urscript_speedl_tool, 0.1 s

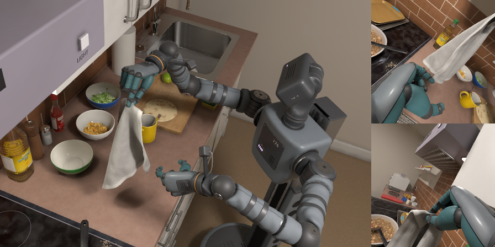R -69 687 809, -29 70 -66, -49 -69 -52, 0, tips 16 39 125, 16 54 126, 6 45 63, -10 43 56, -22 42 50. L 63 869 748, -15 46 87, 92 -26 29, 32, tips 15 -14 124, 15 -79 125, 6 -43 75, -10 -40 66, -22 -40 60. Camera 1116, 8 68 73, 99 -12 0

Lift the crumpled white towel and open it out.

speedl(in_tool([0.000, 0.000, 0.000, 0.00, 0.00, 0.00]), a=5) # right
rq_move(254) # right
set_thumb([0.000, 0.000, 0.000]) # right
set_index([0.000, 0.000, 0.000]) # right
set_middle([0.000, 0.000, 0.000]) # right
set_ring([0.000, 0.000, 0.000]) # right
set_little([0.000, 0.000, 0.000]) # right
speedl(in_tool([-0.053, -0.092, -0.006, -0.22, 0.72, -0.06]), a=5) # left
rq_move(170) # left
set_thumb([0.000, 0.000, 0.000]) # left
set_index([0.000, 0.000, 0.000]) # left
set_middle([0.000, 0.000, 0.000]) # left
set_ring([0.000, 0.000, 0.000]) # left
set_little([0.000, 0.000, 0.000]) # left
